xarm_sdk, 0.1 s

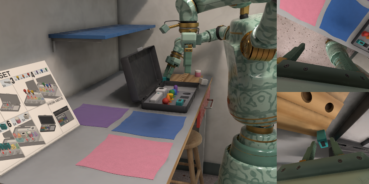R 464 -411 57, 38 17 -91, -41 91 0, 45. L 383 376 267, 0 0 -100, 0 -100 0, 110. Base. Camera 438 1433 469, 11 -96 -27, -99 -11 -1
right.set_servo_cartesian([464.0, -410.9, 56.8, -179.8, 24.8, -156.0])
right.set_gripper_position(346)
left.set_servo_cartesian([383.3, 376.1, 266.9, -180.0, 0.0, 0.1])
left.set_gripper_position(850)
base.move(0.0, 0.0, 0.0)

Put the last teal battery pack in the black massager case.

right.set_servo_cartesian([469.6, -408.4, 44.3, -179.8, 24.9, -156.0])
right.set_gripper_position(338)
left.set_servo_cartesian([383.3, 376.3, 266.8, -180.0, 0.0, 0.1])
base.move(-0.1, -0.1, 0.0)
